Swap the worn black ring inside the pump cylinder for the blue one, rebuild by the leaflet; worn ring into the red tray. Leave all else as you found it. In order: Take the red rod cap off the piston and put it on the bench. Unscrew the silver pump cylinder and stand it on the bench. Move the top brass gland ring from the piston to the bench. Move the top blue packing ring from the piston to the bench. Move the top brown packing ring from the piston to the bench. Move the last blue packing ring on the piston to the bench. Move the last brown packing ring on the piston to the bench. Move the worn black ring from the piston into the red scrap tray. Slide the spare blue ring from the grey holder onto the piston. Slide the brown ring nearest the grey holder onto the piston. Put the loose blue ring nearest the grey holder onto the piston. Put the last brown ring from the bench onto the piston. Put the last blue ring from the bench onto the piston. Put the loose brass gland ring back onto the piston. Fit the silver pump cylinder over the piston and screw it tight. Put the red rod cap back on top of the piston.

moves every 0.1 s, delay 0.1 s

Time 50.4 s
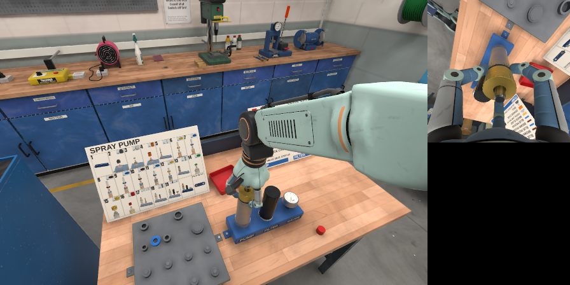C539 R525620335500600500470500596039t500473646i525515646m478513646e547517261

hold
R500497499
hold
R500497499
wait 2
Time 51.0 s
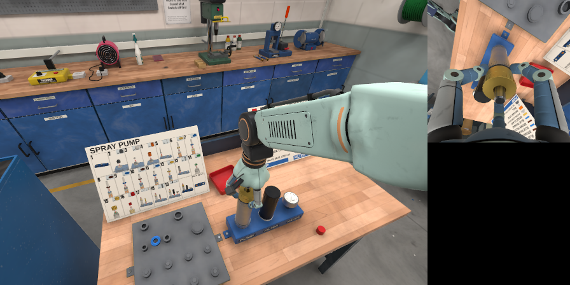C539 R525620335500600500470500596039t500473646i525515646m478513646e547517261

hold
R500490500
R500482501
R501472500501496500500
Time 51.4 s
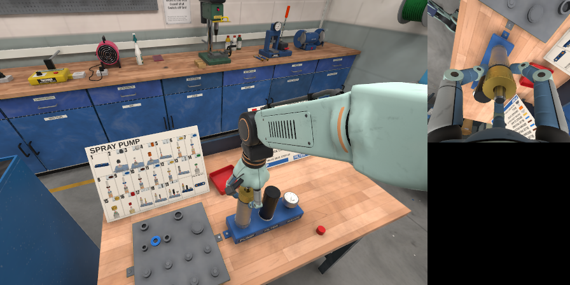C539 R525617335500600500470500596039t500473646i525515646m478513646e547517260

R501466499501491500500
R500461499500489500500
R500461500500488500500
R500461500500488500500
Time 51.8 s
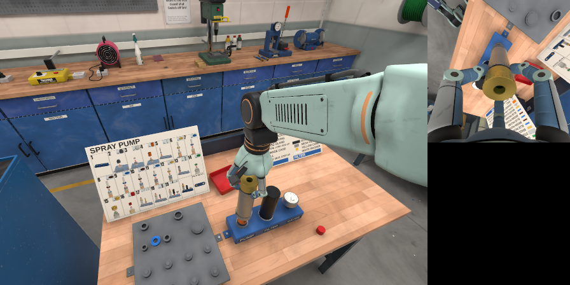C539 R525605335500600500458500591039t500473646i525515646m478513646e548515255

R500461499500488499500
R500461499500488499500
R500462499500489500500
R500462499500489500500
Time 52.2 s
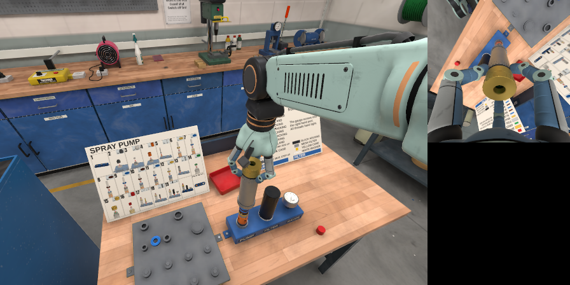C539 R525589335500600500442500582039t500473646i525515646m478513646e549514252

R500462500500488500500
R501462500500488500500
R501464499500489500500
R500471499500492500500i463476472m534480476
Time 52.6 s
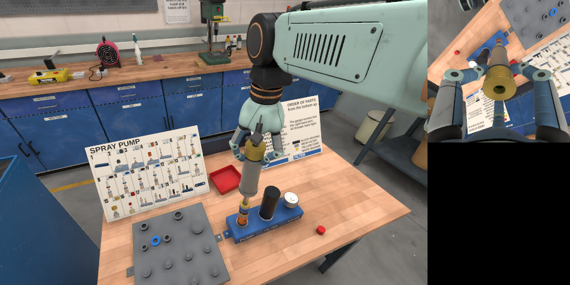C539 R525574335500600500429500570039t500473646i525515646m478513646e549513252

R500480499500495500500
R500489500500497500500
R500494500
hold
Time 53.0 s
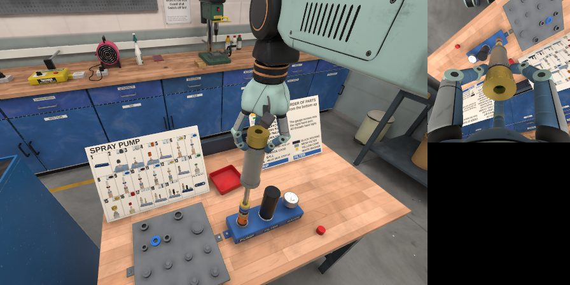C539 R525568335500600500424500565039t500473646i525515646m478513646e549514252

hold
hold
R505496505
R510496512
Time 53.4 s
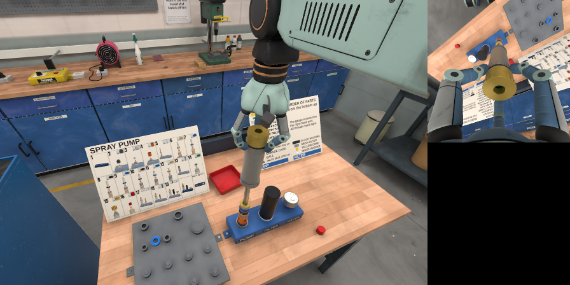C539 R526568336500600500424500565039t500473646i525515646m478513646e549514253

R518496522
R525495531
R529496536
R531496538
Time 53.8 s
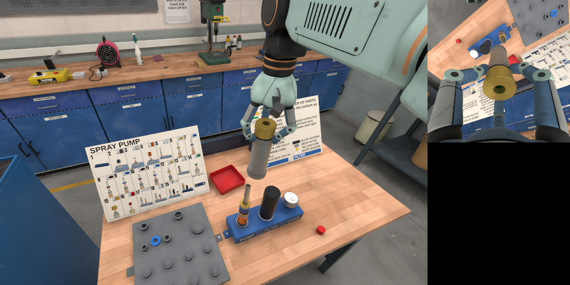C539 R534567347500600500424500565039t500473646i525515646m478513646e549519264

R531497538
R530500538
R529508536
R526517533
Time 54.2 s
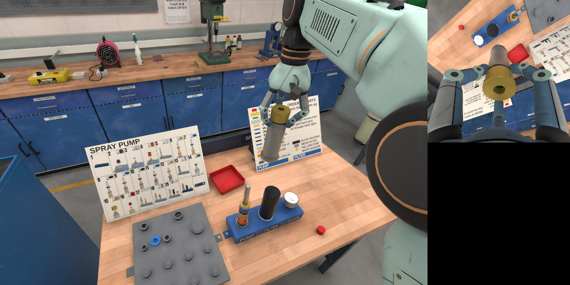C539 R548569364499600499424500565039t500473646i525515646m478513646e551530282

R520528525
R514538518
R507543509
R502546503
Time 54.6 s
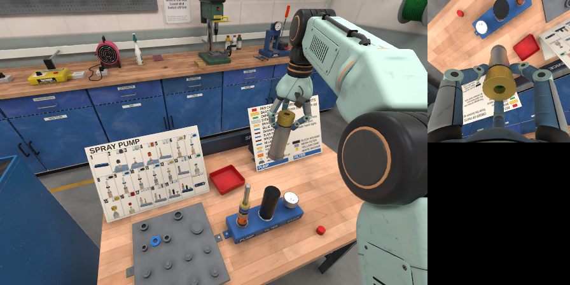C539 R556584374500600500424500565039t500473646i525515646m478513646e554536289

R500546499
R499546498
R499546499i462478474m535479474
R499545499
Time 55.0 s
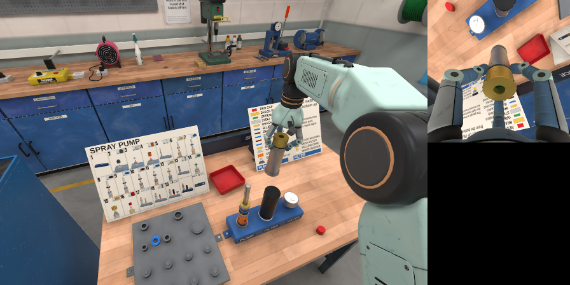C539 R556607375500600500424500565039t500473646i525515646m478513646e554536289

R500544499
R500541499
R500530499
R500520499
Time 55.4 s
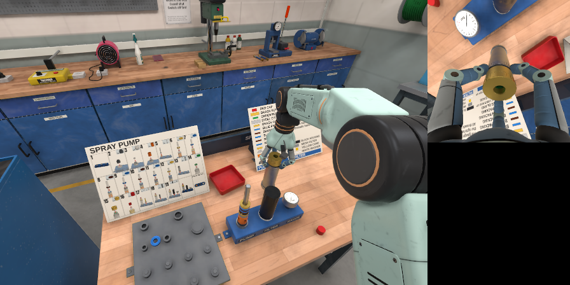C539 R556628375500600500424500565039t500473646i525516646m477513646e554539292

R500510499
R500505499
R500503499i463476474m536480474
R500502499
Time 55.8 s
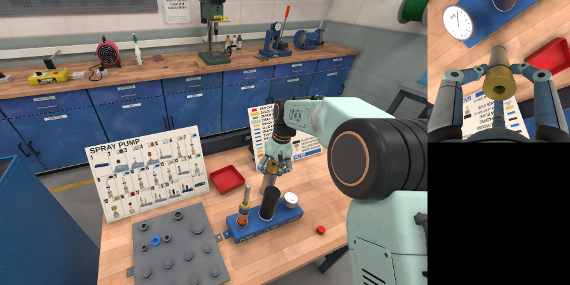C539 R556634375500600500424500565039t500473646i525516646m477513646e554541293

R500500499
hold
hold
R499502499t500516493i479487490m520489490
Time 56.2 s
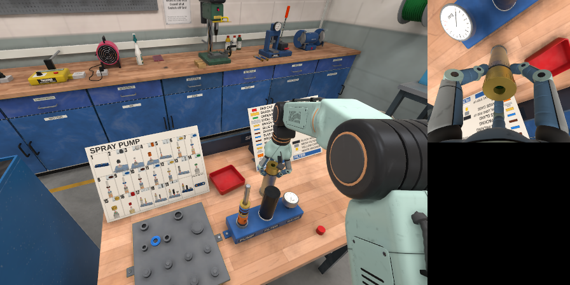C539 R556635375500600500424500565039t500473645i525516646m478513646e554541294

Rt500499500i499500500m501500500
R500501499t500498500i502501500m498501500
Rt500496500i503502500m497502500
Rt500491500i508504500m491505500
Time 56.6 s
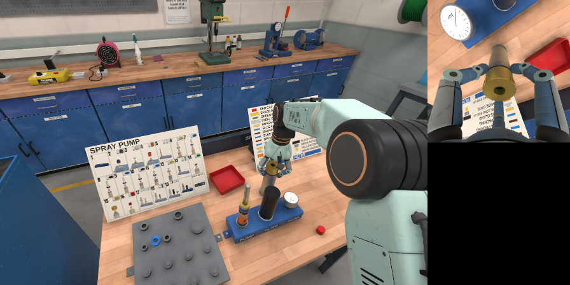C539 R556635375500600500424500565046t500469646i528518646m474515646e554541294

Rt500489501i509504500m490506500
Rt500493501i506502500
Ri502500500m497502500
hold
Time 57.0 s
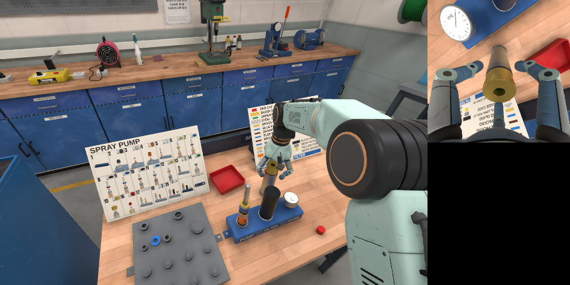C539 R556635375500600500424500565063t500460647i534520646m466520646e554541294

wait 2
R500492500
R500482500
R500468499
R498457498t500506500i495497500m505497500
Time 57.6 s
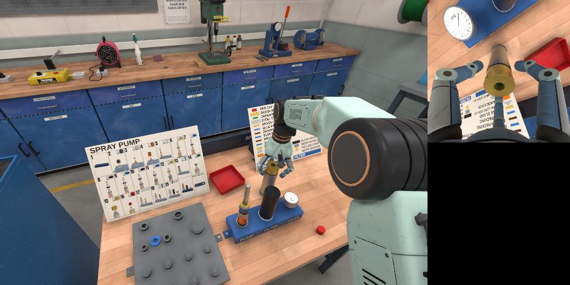C539 R556627375500600500424500565063t500460647i534520646m466520646e554538292

R493452492t500502500i498499500m502499500
R488453484t500505499i494496499m506496499
R483455477t500505500i496497500m504498500
R478460472m504498500
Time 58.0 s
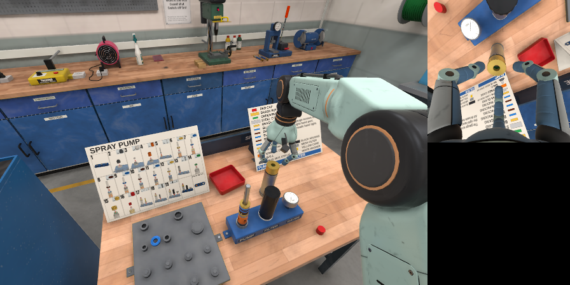C539 R552609370500600500424500565054t500465646i530518646m470518646e552530282

R474470468t500504501i497498501m503498501
R471479463t500501500i498499500m501499500
R469489460t500505498i493496498m506496498
R468496459t500502499i498499499m502499499
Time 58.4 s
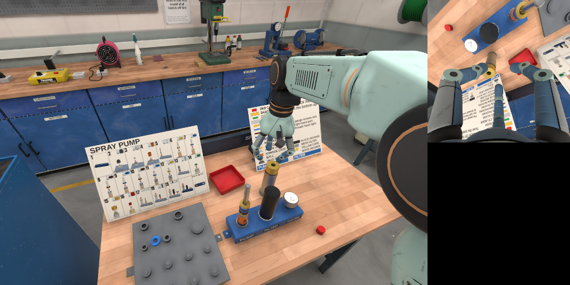C539 R539597353500600501424500565044t500470646i526515646m474515646e549520267

R468500460t500505499i495497499m505497499
R470504463t500499501i500500501m500500501
R478515472t500498501i502501501m498501501
R487528484
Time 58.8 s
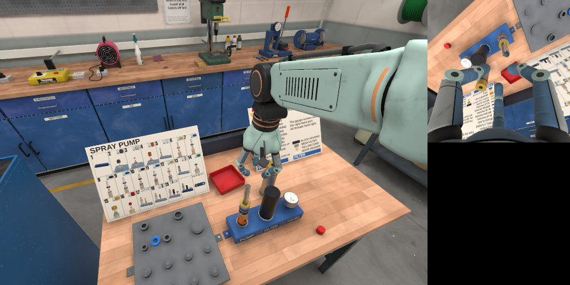C539 R527598338501600501424500565038t500473646i523513646m477514646e549515256

R494540494m498501501
R498544499
R500535500
R501522500
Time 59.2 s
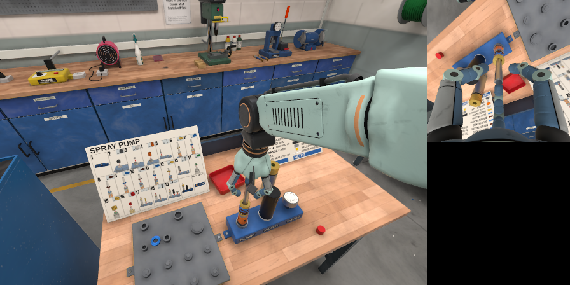C539 R525617335500600500424500565043t500471646i525514646m474515647e547517260

R500510500
R500504500
hold
hold
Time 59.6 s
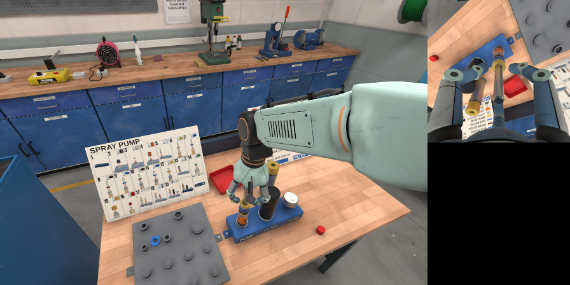C539 R525619335500600500424500565043t500471646i525514646m474515647e547517261

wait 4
R500499501
hold
R500500500
hold
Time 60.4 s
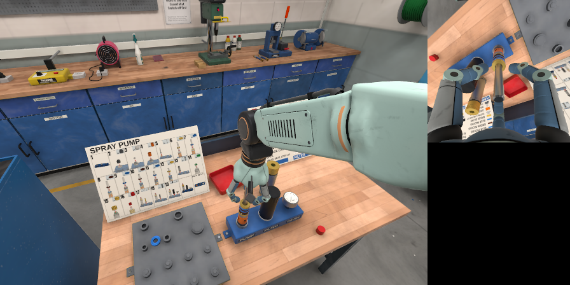C539 R525619335500600500424500565043t500471646i525514646m474515647e547517261

R500502500
R500509500
R500516500
R500518500
R500516500
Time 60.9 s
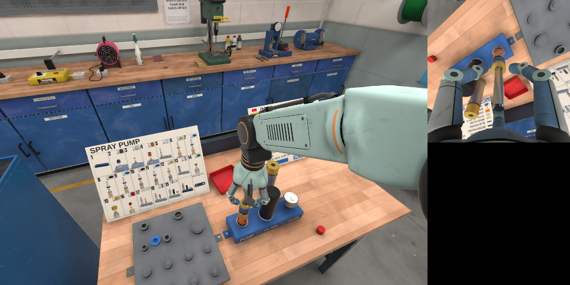C539 R525624335500600500424500565043t500471646i525514646m474515647e546518264

R500509500
R500503500
hold
Rt500512500i490495500m511494500
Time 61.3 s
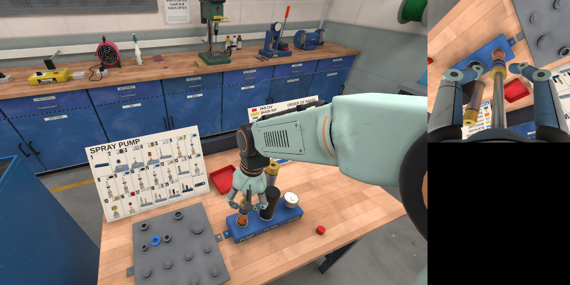C539 R525627335500600500424500565042t500471646i525514646m474515647e546519265

hold
Rt500501500i498499500m503498499
Rt500503498i495497498m506496497
Rt500507496i491494495m510494494
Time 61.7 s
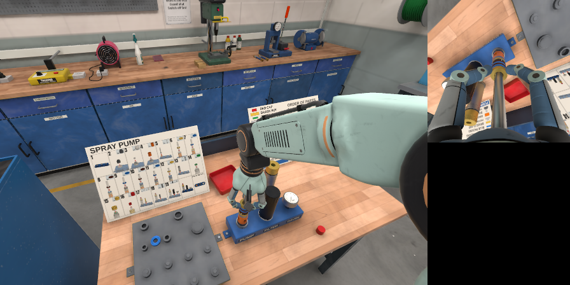C539 R525627335500600500424500565028t500477646i519511646m481511646e546519265

Rt500509497i489493495m511494495
R500499500t500508497
R500497500
R500496500
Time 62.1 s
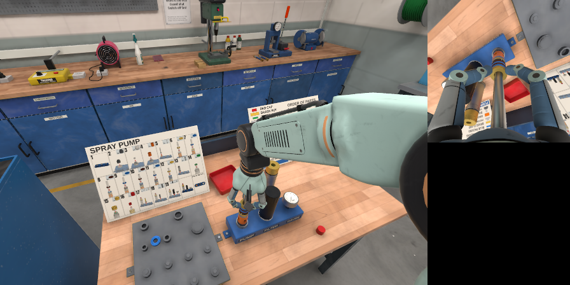C539 R525627335500600500424500565026t500478646i519511646m482510646e546519264

R500495500
R500496500
R500498500
hold
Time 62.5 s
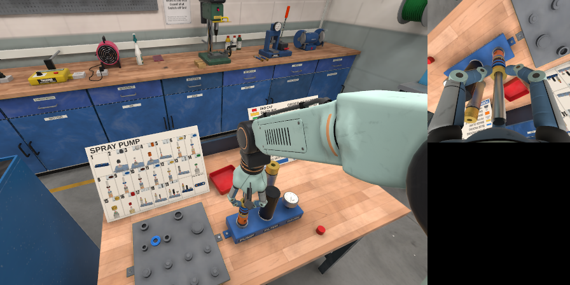C539 R525625335500600500424500565026t500478646i519511646m482510646e546518264

hold
R500492500
R500483500
R500474500
R500468500
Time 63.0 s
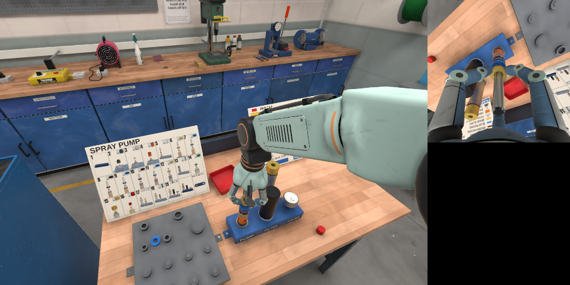C539 R525619335500600500424500565026t500478646i519511646m482510646e547517261

R500466500
R500467500
R499473500
R499481500
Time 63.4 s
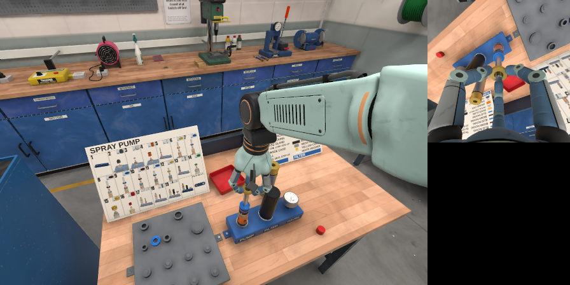C539 R525606335500600500424500565026t500478646i519511646m482510646e548515256

R500490500
hold
R500499500
hold
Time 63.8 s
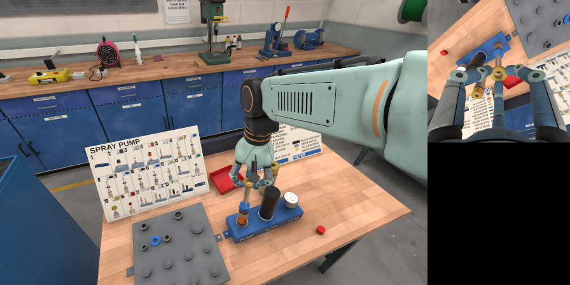C539 R525602335500600500424500565026t500478646i519511646m482510646e548515256

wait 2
R502496500
R505492499500501500500
R516493497500502500500
R529498495500504500500
